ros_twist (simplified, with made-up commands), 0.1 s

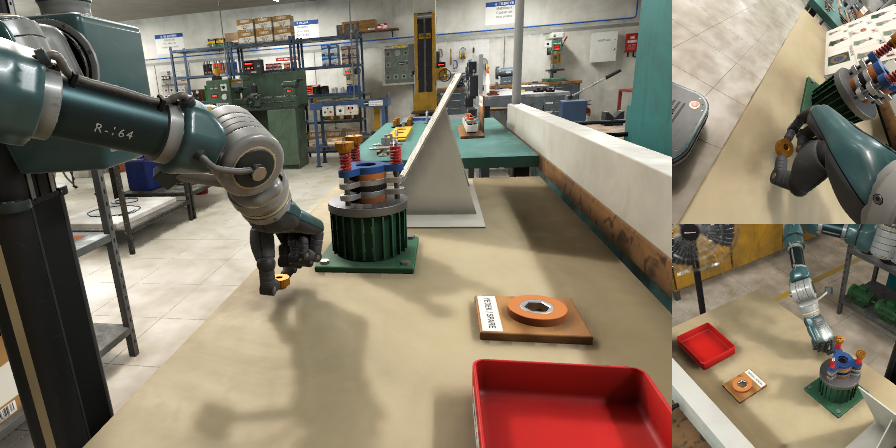R 370 -189 10, -1 -1 -100, 24 97 -1, 12, tips 18 28 106, 18 65 107, 7 45 62, -10 43 56, -22 41 51. Base. Camera 484 -772 264, -6 96 -28, 100 5 -7

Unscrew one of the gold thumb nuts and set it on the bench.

twist: {linear: {x: 0.004, y: 0.000, z: -0.041}, angular: {x: 0.00, y: 0.00, z: 0.00}}
gripper: {position: 0.000}
thumb: {thumb_x: 0.000, thumb_y: 0.000, thumb_z: 0.000}
index: {index_x: 0.000, index_y: 0.000, index_z: 0.000}
middle: {middle_x: 0.000, middle_y: 0.000, middle_z: 0.000}
ring: {ring_x: 0.000, ring_y: 0.000, ring_z: 0.000}
little: {little_x: 0.000, little_y: 0.000, little_z: 0.000}
cmd_vel: {linear: {x: 0.000, y: 0.000}, angular: {z: 0.00}}
